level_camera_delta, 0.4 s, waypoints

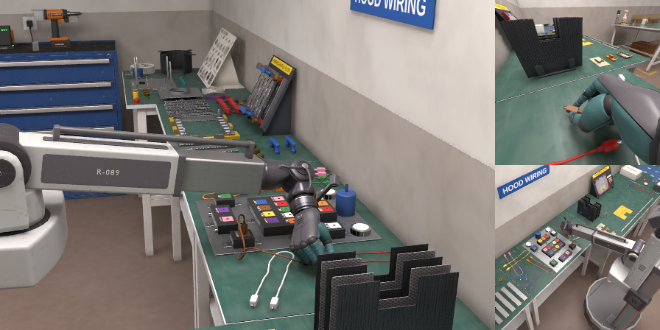R 185 648 1207, 56 78 -29, -47 1 -88, 0, tips 16 38 122, 16 62 122, 7 32 74, -8 28 67, -17 31 59. Base. Camera 678, 0 33 95, 100 0 0

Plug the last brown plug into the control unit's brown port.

R481472545510470526500t501506498i500494499m500500499r500500498l501499501
